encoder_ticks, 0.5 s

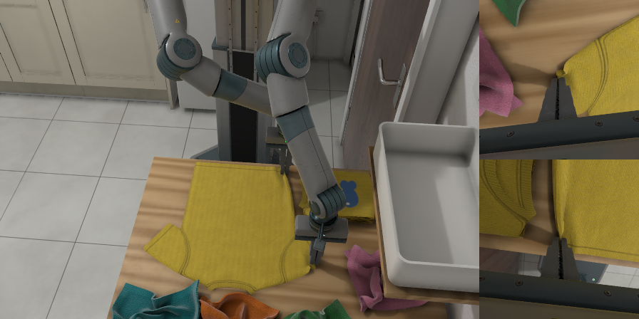R joints 57 -19 -120 70 -115 65 -84, 360 222 14, 0 -1 -100, 12 -99 1, 3. L joints 73 -8 135 53 -106 -43 -39, 664 351 14, 0 0 -100, 13 -99 0, 2. Torso joints 925. Base. Camera 1395 308 1184, -66 -15 -74, -21 98 -1
2701,1831,678,2841,736,2783,1092,3,2882,1960,3580,2656,847,1560,1609,2,925,0,0,2048

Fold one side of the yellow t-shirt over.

2704,1897,722,2938,680,2772,1114,2,2939,1907,3539,2772,955,1497,1516,1,928,0,0,2048
